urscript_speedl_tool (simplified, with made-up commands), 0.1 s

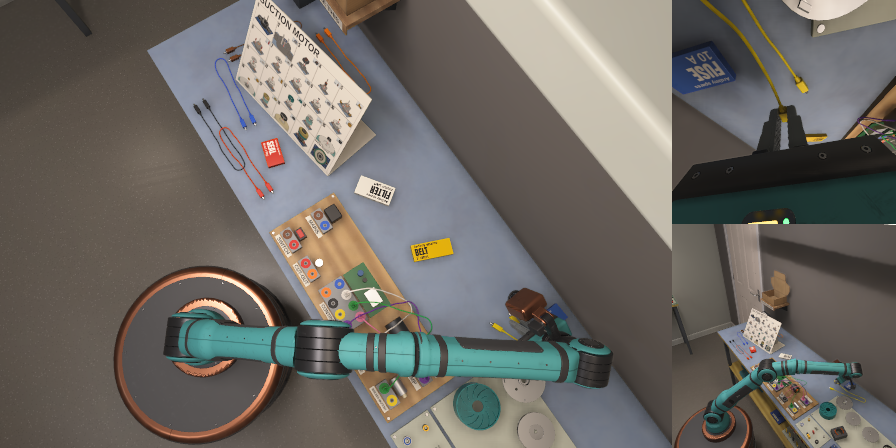R 451 1203 27, -29 87 39, -81 -1 -58, 11. Base. Camera 1268, -1 97 23, 100 1 0

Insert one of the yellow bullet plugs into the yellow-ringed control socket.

speedl(in_tool([0.051, -0.009, -0.188, 0.58, 0.29, 1.37]), a=5)
rq_move(255)
set_base([0.000, 0.000, 0.00])
